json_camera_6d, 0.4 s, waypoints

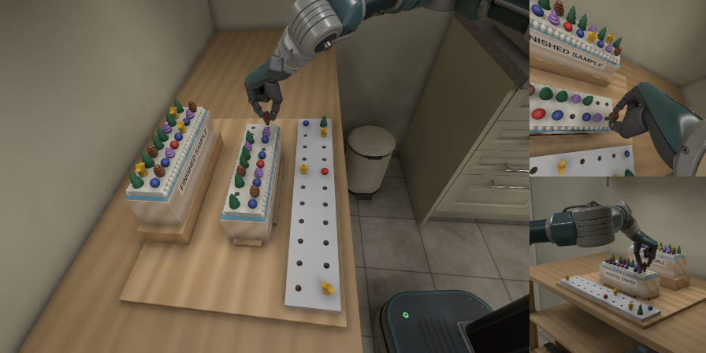R 3 -146 613, 10 65 75, -85 -34 40, 6, tips 15 31 124, 16 60 126, 6 44 66, -10 41 59, -22 41 53. Camera 518, -10 -65 -75
{"arm": {"position": [0.003, -0.146, 0.613], "rotation": [-0.518, 0.680, -0.518, -0.850, -0.340, 0.403], "gripper": 0.006, "thumb": [0.015, 0.031, 0.124], "index": [0.016, 0.060, 0.126], "middle": [0.006, 0.044, 0.066], "ring": [-0.010, 0.041, 0.059], "little": [-0.022, 0.041, 0.053]}}

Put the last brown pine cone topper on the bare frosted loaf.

{"arm": {"position": [0.003, -0.144, 0.616], "rotation": [-0.520, 0.679, -0.519, -0.849, -0.344, 0.401], "gripper": 0.000, "thumb": [0.016, 0.038, 0.122], "index": [0.017, 0.054, 0.123], "middle": [0.006, 0.044, 0.066], "ring": [-0.010, 0.041, 0.060], "little": [-0.021, 0.040, 0.054]}}
